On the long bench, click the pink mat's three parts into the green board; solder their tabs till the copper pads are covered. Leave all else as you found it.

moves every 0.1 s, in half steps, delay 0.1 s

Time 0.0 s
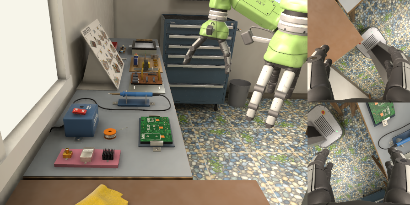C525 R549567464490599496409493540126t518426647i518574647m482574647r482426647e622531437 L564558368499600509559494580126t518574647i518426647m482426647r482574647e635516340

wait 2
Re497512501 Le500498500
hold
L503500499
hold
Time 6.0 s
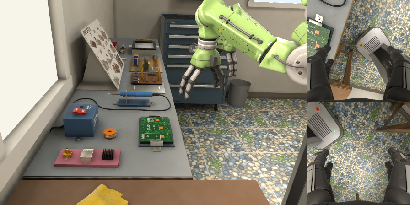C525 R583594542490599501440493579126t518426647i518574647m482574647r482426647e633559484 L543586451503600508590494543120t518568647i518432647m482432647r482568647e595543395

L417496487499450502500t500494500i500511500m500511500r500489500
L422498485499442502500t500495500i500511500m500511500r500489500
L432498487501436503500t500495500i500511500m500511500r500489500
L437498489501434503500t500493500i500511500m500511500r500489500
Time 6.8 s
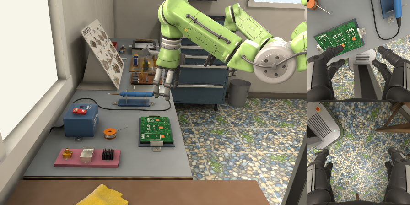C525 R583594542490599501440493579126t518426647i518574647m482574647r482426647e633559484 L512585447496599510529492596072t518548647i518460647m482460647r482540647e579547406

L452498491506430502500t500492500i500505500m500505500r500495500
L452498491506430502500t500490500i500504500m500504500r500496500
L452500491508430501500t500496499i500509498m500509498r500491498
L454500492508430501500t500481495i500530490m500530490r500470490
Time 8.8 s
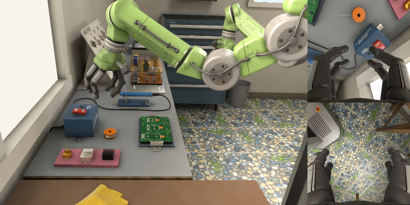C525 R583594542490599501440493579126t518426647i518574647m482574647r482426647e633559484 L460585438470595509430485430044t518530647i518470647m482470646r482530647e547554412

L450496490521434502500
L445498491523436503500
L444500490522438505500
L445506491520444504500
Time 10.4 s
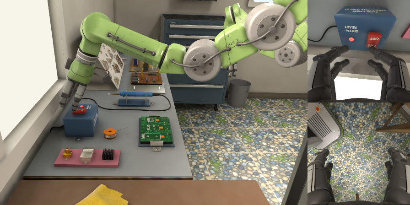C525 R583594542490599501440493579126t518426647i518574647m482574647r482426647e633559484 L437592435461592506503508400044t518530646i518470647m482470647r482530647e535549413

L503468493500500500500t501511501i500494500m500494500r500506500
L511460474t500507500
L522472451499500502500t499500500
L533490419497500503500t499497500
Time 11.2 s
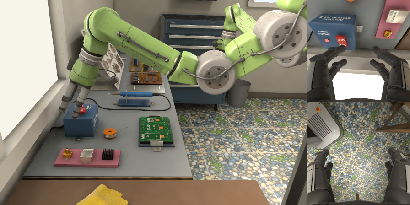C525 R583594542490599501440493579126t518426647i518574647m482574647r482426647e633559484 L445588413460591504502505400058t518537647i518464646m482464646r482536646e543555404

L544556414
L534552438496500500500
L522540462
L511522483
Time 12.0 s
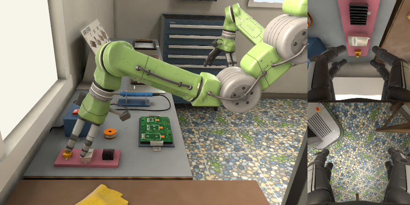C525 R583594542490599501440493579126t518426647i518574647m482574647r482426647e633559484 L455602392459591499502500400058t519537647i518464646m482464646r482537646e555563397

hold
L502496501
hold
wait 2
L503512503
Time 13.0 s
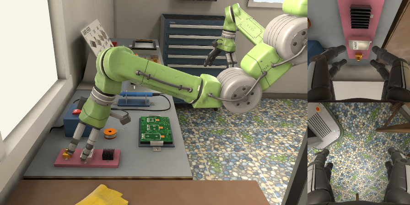C525 R583594542490599501440493579126t518426647i518574647m482574647r482426647e633559484 L455606393460591499502500400058t519537647i518464646m482464646r482537646e556564398

hold
hold
hold
Lt500495500i500505500m500505500r500495500
L503500499
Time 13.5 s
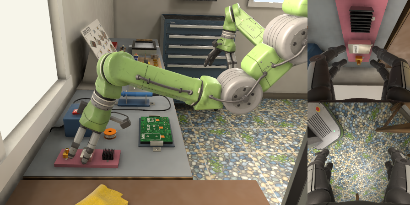C525 R583594542490599501440493579126t518426647i518574647m482574647r482426647e633559484 L455609393459591499502500400058t519537647i518464646m482464646r482537646e556564398

Lt500495500i500505500m500505500r500495500
Lt500495500i500505500m500505500r500495500
Lt500495500i500505500m500505500r500495500
Lt500499500i500501500m500505500r500495500
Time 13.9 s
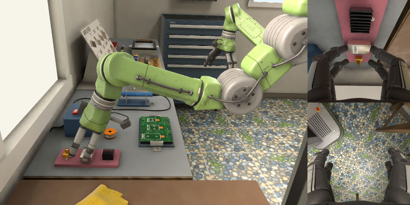C525 R583594542490599501440493579126t518426647i518574647m482574647r482426647e633559484 L455609393459591499502500400047t519531647i518469647m482469647r482531647e556564398

Lm500505500r500495500
Lm500505500r500495500
Lm500505500r500495500
Lm500505500r500495500
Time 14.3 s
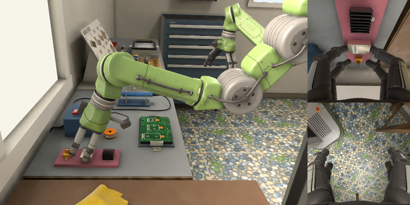C525 R583594542490599501440493579126t518426647i518574647m482574647r482426647e633559484 L455609393459591499502500400046t519531647i518469647m482475647r482525647e556564398

Lm500505500r500495500
Lm500505500r500495500
Lm500505500r500495500
Lm500505500r500495500
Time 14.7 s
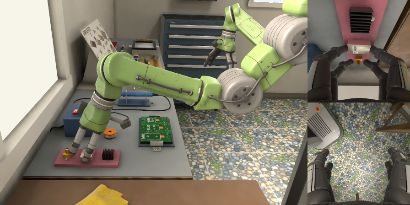C525 R583594542490599501440493579126t518426647i518574647m482574647r482426647e633559484 L455609393459591499502500400046t519531647i518469647m482481647r482519647e556564398

Lm500505500r500495500
Lm500505500r500495500
Lm500505500r500495500
Lm500505500r500495500
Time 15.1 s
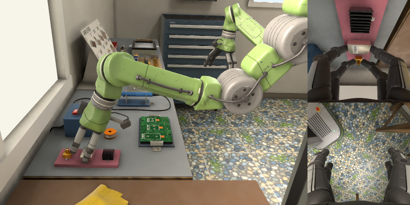C525 R583594542490599501440493579126t518426647i518574647m482574647r482426647e633559484 L455609393459591499502500400046t519531647i518469647m482487647r482513647e556564398

Lm500505500r500495500
Lm500505500r500495500
Lt500498500m500501500r500499500
Lt500481494i500526492m500522487r500477487
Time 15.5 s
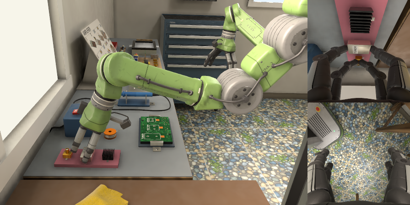C525 R583594542490599501440493579126t518426647i518574647m482574647r482426647e633559484 L455609393459591499502500400046t519531647i518469647m482492647r482508647e556564398

Lt500464484i500548476m500541467r500459467
Lt500455474i500559459m500549450r500451450
L502486501m500548452
L504470502i500559459m500548452r500452452
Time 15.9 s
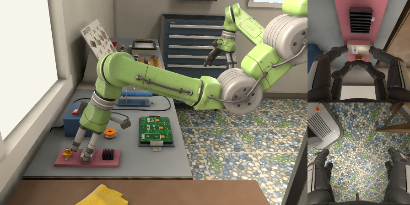C525 R583594542490599501440493579126t518426647i518574647m482574647r482426647e633559484 L455609393459591499502500400041t519527646i518471646m482496644r482504645e556564398

L512456507501498498500t500458476
L523452514502492494500
L538456522503476488500
L552466530503460482500
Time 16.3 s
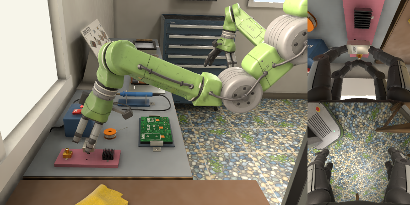C525 R583594542490599501440493579126t518426647i518574647m482574647r482426647e633559484 L457601394461592499505500400041t519527645i518470646m482496644r482504645e556563398

L557478534502448479500
L558492532499440480500
L556500532496436483500
L555506529495434487500
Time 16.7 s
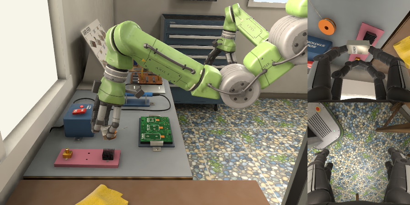C525 R583594542490599501440493579126t518426647i518574647m482574647r482426647e633559484 L469597401475596489539499408040t519527645i518470646m482496644r482504645e557562402

L554508526492434493500
L555510525491434496500
L556508523489434500500
L557508524488434504500
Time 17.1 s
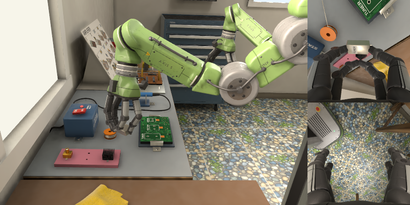C525 R583594542490599501440493579126t518426647i518574647m482574647r482426647e633559484 L481598406489596475577492437040t519526645i518470646m482496644r482504645e559562406

L559508524488436508500
L561506525488440513500e531496508
L563504526490446513500
L561506525491454511500
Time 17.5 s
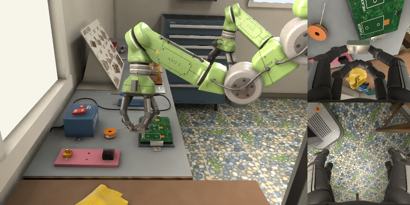C525 R583594542490599501440493579126t518426647i518574647m482574647r482426647e633559484 L493600411498593464598494480040t519526645i518470646m482496644r482504645e564562409

Re500504500 L549518518494470508500e531490498
L532522511497486503500e523500496
L516516504e512504498
L504506502e503502499
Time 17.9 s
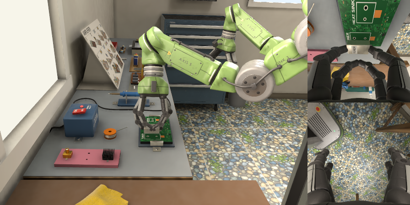C525 R583594542490599501440493579126t518426647i518574647m482574647r482426647e633559484 L504603415501591459600500503040t519526645i518470646m482496644r482504645e571561409

Le503498499
hold
L503498499
hold
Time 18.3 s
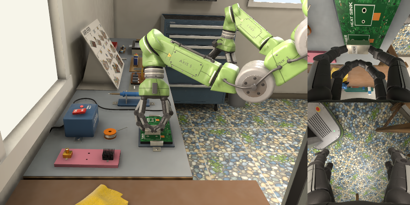C525 R583594542490599501440493579126t518426647i518574647m482574647r482426647e633559484 L504604415502591459600500504040t519526645i518470646m482496644r482504645e571561409

L504504502498502504500
L503512503496504505500
L502518501
L500520500t499458477i501560458
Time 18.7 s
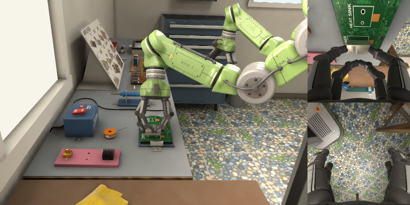C525 R583594542490599501440493579126t518426647i518574647m482574647r482426647e633559484 L504605416499591458600502502040t519526645i518470646m482496644r482504645e572562408

L503522499
L503526497
L504528495t501458476i500559460
L502530494
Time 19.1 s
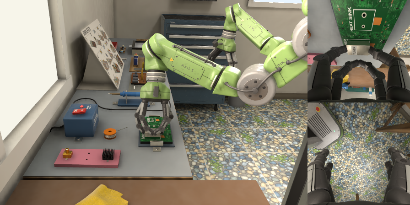C525 R583594542489599501440493579126t518426647i518574647m482574647r482426647e633559484 L504607416498591458600503502040t517526645i518470646m482496644r482504645e572564409

L502526496
L503526499
L503526499
L503528499
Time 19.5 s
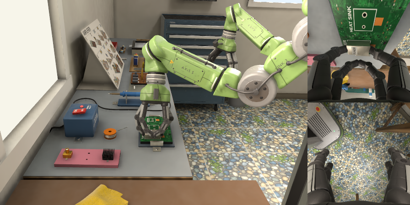C525 R583594542489599501440492579126t518426647i518574647m482574647r482426647e633559484 L504608416498591459600503502040t518527644i518471645m482496644r482504645e572564408

hold
L503530499
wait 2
L503514499498500499500t500466486i500548475m500540467r500460467
L503500499500500500500t500488497i500519496m500516492r500484492
